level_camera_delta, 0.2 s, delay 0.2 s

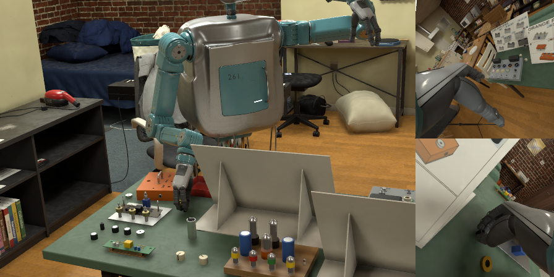R -123 787 1716, 0 100 0, -40 0 -92, 9, tips 14 33 124, 24 56 125, 6 57 126. L 515 314 1960, 0 100 0, -41 0 91, 96, tips 15 12 123, 21 -106 124, 4 -106 125. Base. Camera 807, -2 31 95, 100 6 0

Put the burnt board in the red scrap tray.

R500477500500500500521t501492500i500512500m500513500 L500500500 B500500500
